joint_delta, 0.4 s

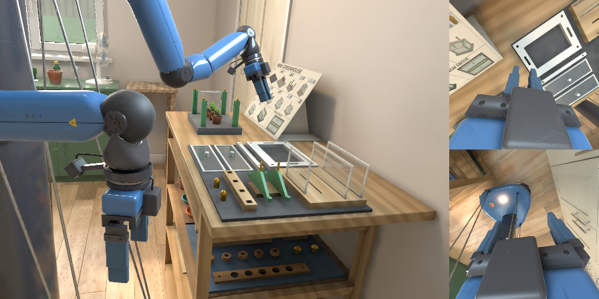R joints 7 -34 131 0 -96 -7, 225 -234 45, 0 0 -100, 0 -100 0, 94. L joints 49 21 96 28 -107 -65, 473 523 176, 41 -20 -89, -44 -90 -1, 22. Torso joints 831. Base. Camera 374 -694 393, -2 94 -33, 100 5 8

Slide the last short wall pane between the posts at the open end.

R501500500500500499500 L399463536526498484500 B500500500
